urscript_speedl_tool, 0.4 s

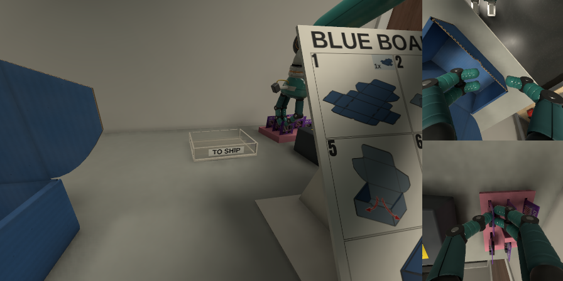R 256 151 546, -4 99 13, -32 -13 94, 1, tips 0 -8 143, 12 10 146, -12 10 147. L -323 72 -13, 0 100 0, -61 0 -79, 40, tips 0 29 130, 12 -28 130, -12 -28 130. Base. Head -51 22. Camera 1068, 0 37 93, 100 0 0

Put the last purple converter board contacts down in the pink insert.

speedl(in_tool([0.000, 0.000, 0.000, 0.00, 0.00, 0.00]), a=5) # right
rq_move(216) # right
set_thumb([0.000, -0.022, 0.004]) # right
set_index([0.000, 0.004, 0.000]) # right
set_middle([0.000, 0.007, 0.000]) # right
speedl(in_tool([0.000, 0.000, 0.000, 0.00, 0.00, 0.00]), a=5) # left
rq_move(174) # left
set_thumb([0.000, 0.000, 0.000]) # left
set_index([0.000, 0.000, 0.000]) # left
set_middle([0.000, 0.000, 0.000]) # left
set_base([0.000, 0.000, 0.000])
set_head([0.00, 0.00])
